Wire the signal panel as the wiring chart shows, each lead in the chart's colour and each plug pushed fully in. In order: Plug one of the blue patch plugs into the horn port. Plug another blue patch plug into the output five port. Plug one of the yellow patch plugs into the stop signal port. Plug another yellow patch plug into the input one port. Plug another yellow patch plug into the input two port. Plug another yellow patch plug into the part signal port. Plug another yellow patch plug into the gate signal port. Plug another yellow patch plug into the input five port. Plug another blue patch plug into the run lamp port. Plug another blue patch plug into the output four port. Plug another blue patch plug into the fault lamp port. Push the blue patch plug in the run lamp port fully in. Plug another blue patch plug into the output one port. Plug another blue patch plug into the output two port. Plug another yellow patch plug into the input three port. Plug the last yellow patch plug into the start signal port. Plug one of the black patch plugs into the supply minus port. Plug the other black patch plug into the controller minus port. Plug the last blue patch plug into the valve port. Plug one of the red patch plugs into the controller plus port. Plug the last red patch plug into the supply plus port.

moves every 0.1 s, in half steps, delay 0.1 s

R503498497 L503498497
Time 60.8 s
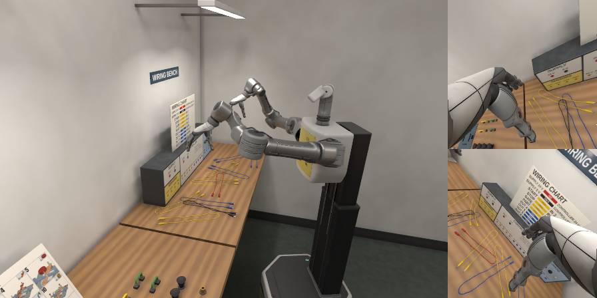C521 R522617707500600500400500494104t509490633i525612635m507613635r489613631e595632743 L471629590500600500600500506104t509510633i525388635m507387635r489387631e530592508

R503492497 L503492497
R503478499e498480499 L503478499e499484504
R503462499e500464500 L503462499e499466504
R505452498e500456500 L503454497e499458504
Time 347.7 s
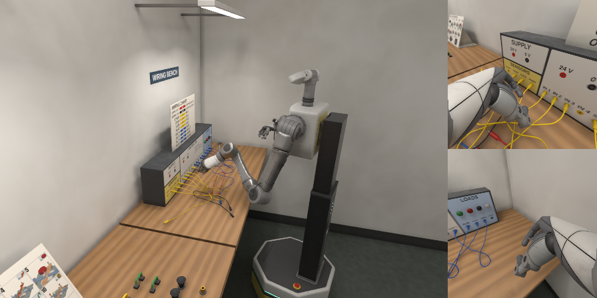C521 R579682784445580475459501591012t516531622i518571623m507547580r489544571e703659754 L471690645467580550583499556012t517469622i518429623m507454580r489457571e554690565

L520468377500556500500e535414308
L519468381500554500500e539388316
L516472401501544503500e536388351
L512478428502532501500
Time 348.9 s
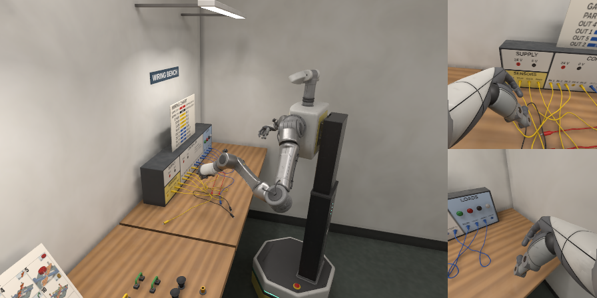C521 R578682783445579474458501591012t516531622i518571623m507547580r489544571e701659752 L477681611495580559600500508012t517469622i518429623m507454580r489457571e564662518

B497526508
B495533510
B494540512
B493547514
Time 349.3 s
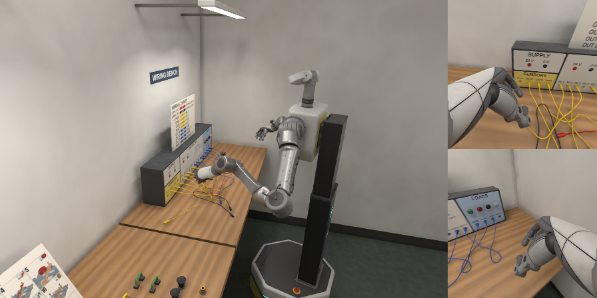C521 R569682770446580473456501590012t516531622i518571623m507547580r489544571e693659741 L473682596494580559599500510012t517469622i518429623m507454580r489457571e562662503

B492552515
B491557517
B490561518
B490564519
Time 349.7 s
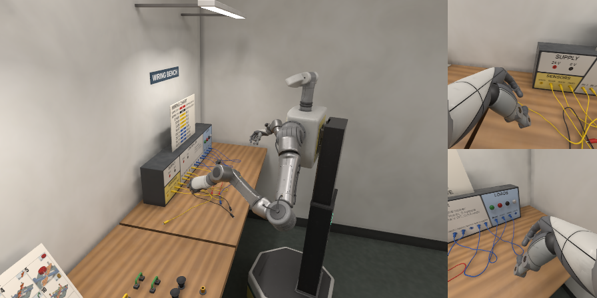C521 R552682740447580470451501587012t516531622i518571623m507547580r489544571e678659721 L466682561490580559599500516012t517469622i518429623m507454580r489457571e560662476

B489567520
B489569521
B489569521
B489569521
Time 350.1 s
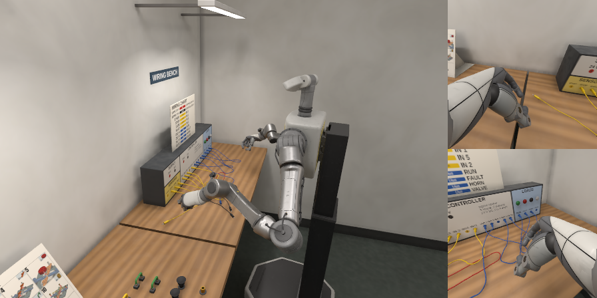C521 R537682711449580467447501584012t516531622i518571623m507547580r489544571e662659695 L460682527487580559598500521012t517469622i518429623m507454580r489457571e559662443

B489568520
B489565520
B490563519
B491560518
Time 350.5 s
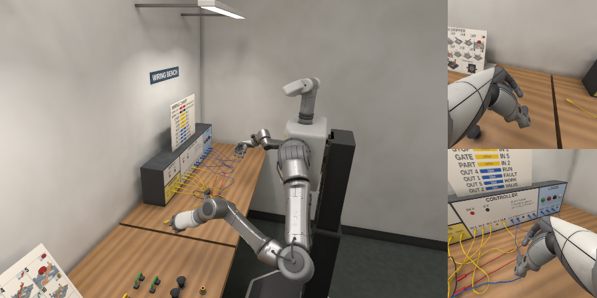C521 R522682676451580464441500581012t516531622i518571623m507547580r489544571e648659669 L457682489484580558596500527012t517469622i518429623m507454580r489457571e561662412

B491555516
B492550515
B493543513
B494537511
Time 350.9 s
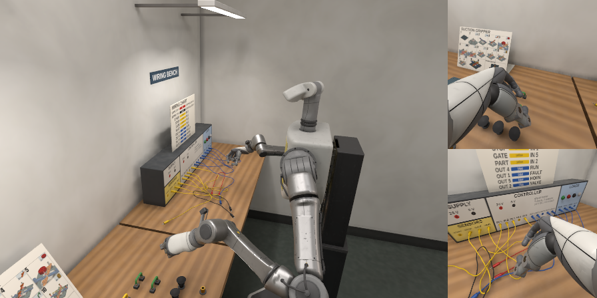C521 R510681646453580462437500578012t516531622i518571623m507547580r489544571e638659649 L456682455481580557595500533012t517469622i518429623m507454580r489457571e563662388

B496531509
B497523507
B498515505
B499508503
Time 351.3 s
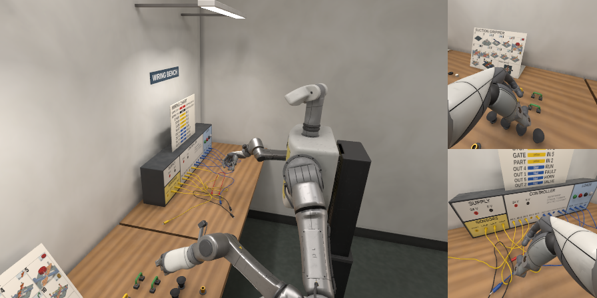C521 R506681634454580461436500576012t516531622i518571623m507547580r489544571e634659639 L456682442479580557594500535012t517469622i518429623m507454580r489457571e564662376

hold
hold
hold
hold
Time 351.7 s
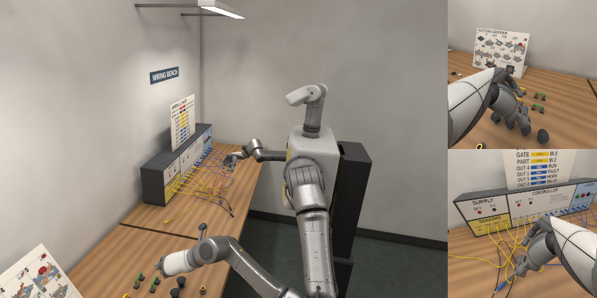C521 R506682633454580461435501576012t516531622i518571623m507547580r489544571e633659638 L456682441479580556594500535012t517469622i518429623m507454580r489457571e564662375

hold
R484504481
R463510463
R445516447
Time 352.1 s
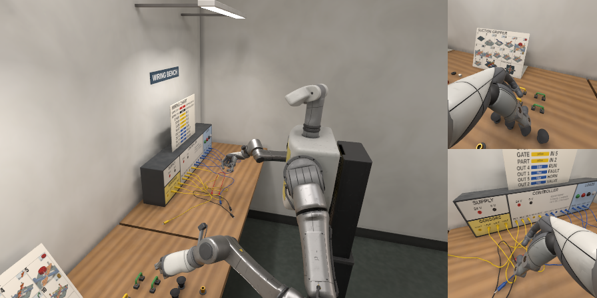C521 R503683630454580460435501576012t516531622i518571623m507547580r489544571e628663637 L456682441479580556594500535012t517469622i518429623m507454580r489457571e564662375

R433518434500498500500
R424520424
R419522421
R418522418e398552460
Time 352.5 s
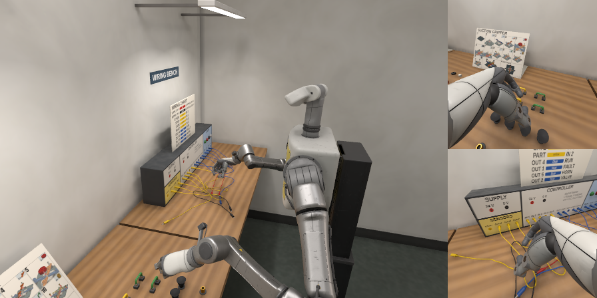C521 R487687615455580460435501576012t516531622i518571623m507547580r489544571e607676631 L456682441479580556594500535012t517469622i518429623m507454580r489457571e564662375

R418522418502498501500
R419522421
R419522421
R418524418e408526442
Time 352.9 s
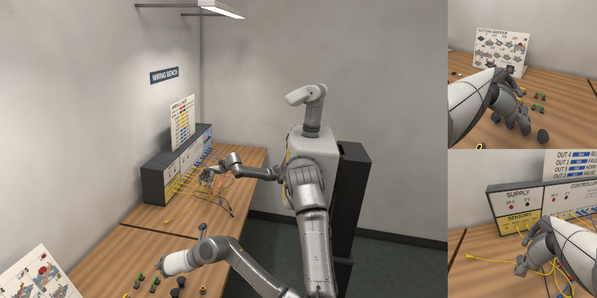C521 R466694595455580460434500575012t516531622i518571623m507547580r489544571e585685620 L456682441479580556594500535012t517469622i518429623m507454580r489457571e565662375

R418522418499498502500
R419522421
R418526422
R423542426e429504439
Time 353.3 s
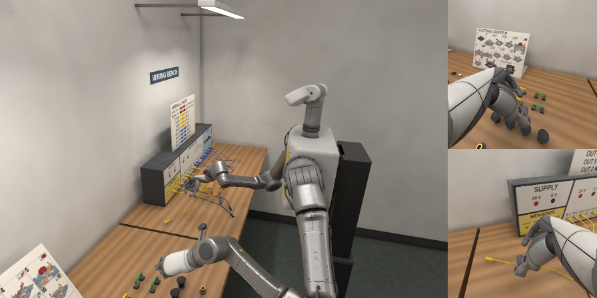C521 R447699577456580460433500574012t516531622i518571623m507547580r489544571e566688606 L456682440479580556594500535012t517469622i518429623m507454580r489457571e565662375

R434558437500498500500
R459568461
R484568486499500502500
R499554497
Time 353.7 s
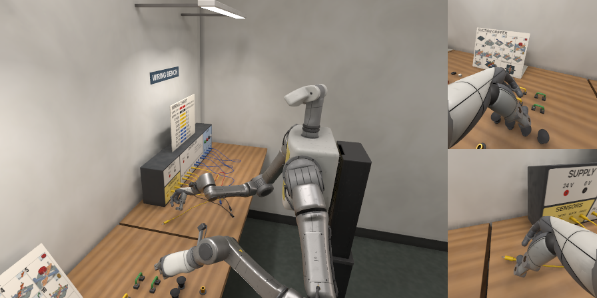C521 R436711567457580460432500573012t516531622i518571623m507547580r489544571e559689596 L456682440479580556594500535012t517469622i518429623m507454580r489457571e565662375

R505534504
R505518504
hold
R501500503
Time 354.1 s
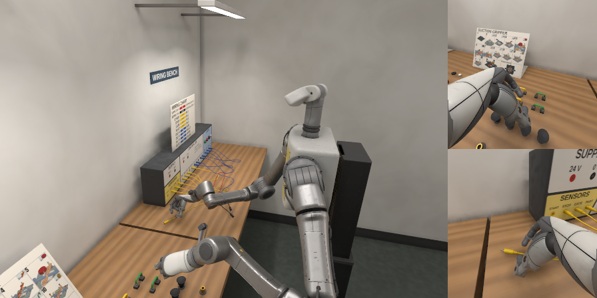C521 R436718567456580459432500574012t516531622i518571623m507547580r489544571e560690595 L456682440479580556594500535012t517469622i518429623m507454580r489457571e565662375

hold
hold
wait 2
R489502496500498500500
R473506488500494500500
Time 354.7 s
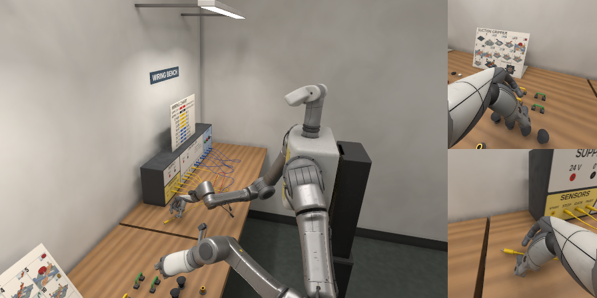C521 R436718567456580459432500574012t516531622i518571623m507547580r489544571e559690594 L456682440479580556594500535012t517469622i518429623m507454580r489457571e565662375

R462512482500492500500e461484496
R462516482499492502500
R474520488499494502500
R491522495
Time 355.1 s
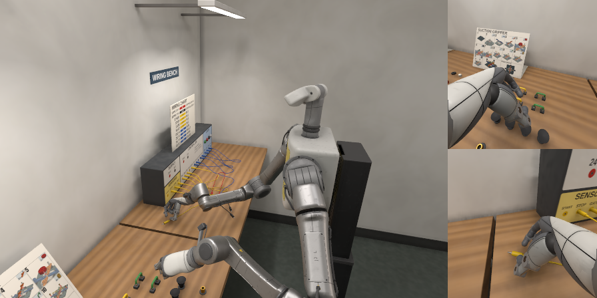C521 R428722563458580457428500569012t516531622i518571623m507547580r489544571e552687593 L456682440479580556594500535012t517469622i518429623m507454580r489457571e565662375

R500520500
R502516501
R502512501
R503506503
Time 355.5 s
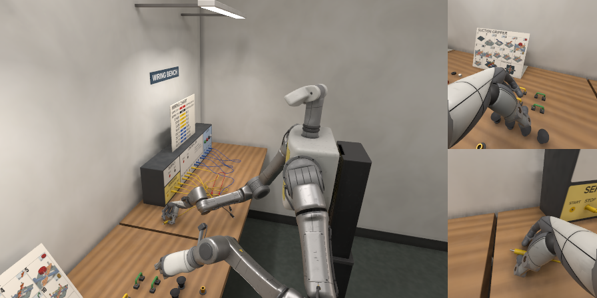C521 R427726562458580456428500569012t516531622i518571623m507547580r489544571e552688591 L456682440479580556594500535012t517469622i518429623m507454580r489457571e565662375

R503502503
Rt500500501i500499501
hold
Rt500504501i500496501
Ri500495500
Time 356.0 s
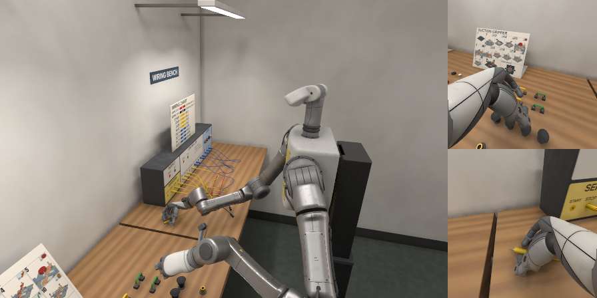C521 R427727562458580456428500569010t517532622i518570624m507547580r489544571e552688591 L456682440479580556594500535012t517469622i518429623m507454580r489457571e565662375

Rt501505500i501494500
Rt501505500i501494500
Rt501505500i501495500
Rt501504500i500495500
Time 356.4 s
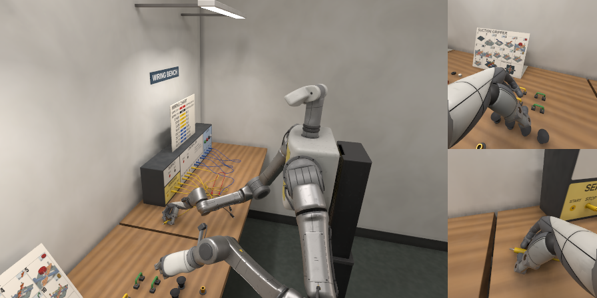C521 R427727562458580457428500569002t517537622i519564624m507547580r489544571e552688591 L456682440479580556594500535012t517469622i518429623m507454580r489457571e565662375

Rt500501500i500498499
Rt501505498i501494497m500500498r500500498
Rt501510496i502490494m500500496r500500497
Rt501511496i502489494r500500497
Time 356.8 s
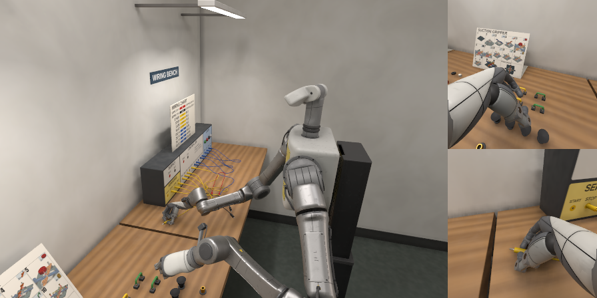C521 R427727562458580457428500569000t518538622i519562624m507547579r489544570e552688591 L456682440479580556594500535012t517469622i518429623m507454580r489457571e565662375

Rt501511496m500500497r500500497
Rt501511496m500500497r500500497
R502496501t501511496m500500497r500500497
R502486501t501511497m500500497r500501497
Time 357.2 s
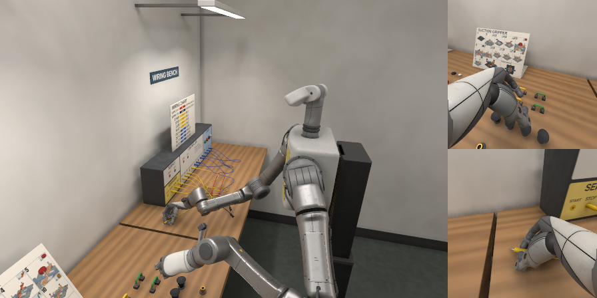C521 R427727562458580457428500569000t518539621i520561623m507547575r489544566e552688591 L456682440479580556594500535012t517469622i518429623m507454580r489457571e565662375

R501472503500502500500t500509497i501492496m500500497r500501497
R503454503498506499500t500505498i500495498m500500497r500501497
R505440504499516497500t500504499i500496499m500500497r500501497e489492502
R511432517497532497500i501495498m500501497e483488506
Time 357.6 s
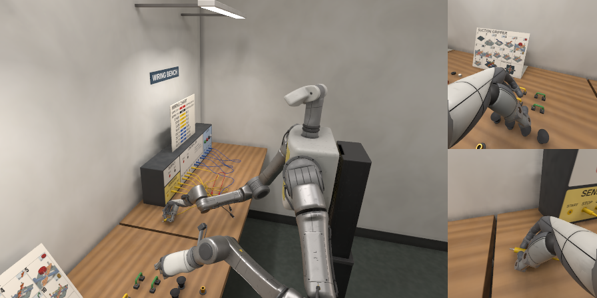C521 R427720563457580458431501572000t518539622i519562623m507547571r489545562e551687592 L456682441479580556594500535012t517469622i518429623m507454580r489457571e565662375

R516430532496548494500t500506498i501494497r500501499e478486509
R523446551494554493500t500508497i501492496m500501499r500501499e481490506
R529468566493556495500t501509497i502491496m500501499e491496497
R532486574493556495500t501510496e493494506
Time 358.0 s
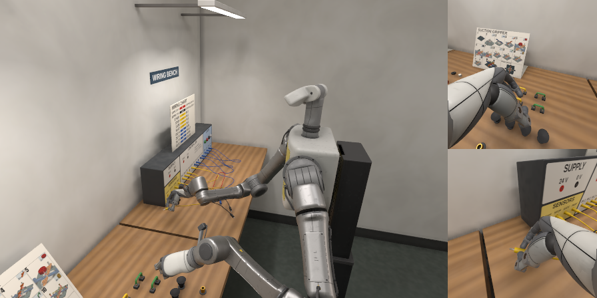C521 R431707572447580471460506591000t518539622i519562623m507548568r489546560e549686593 L456682440479580556594500535012t517469622i518429623m507454580r489457571e565662375

R533496577493556495500t501511496i502490495e492494504
R531500578491556497500t501511496e493500489
R528502579491556497500t501511496i502489495e487494495
R521508580493556497500t501511496i502489495e479486505
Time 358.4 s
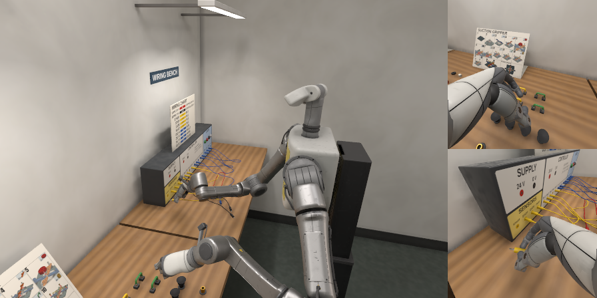C521 R438707592441580492506514599000t518540622i520561623m507549568r489546560e548685593 L456682440479580556594500535012t517469622i518429623m507454580r489457571e565662375

R507514579494552500500t500511496e472484500
R484524565496534500500t501511496e467482496
R468528546t501511496e468480501
R467522526t501511496
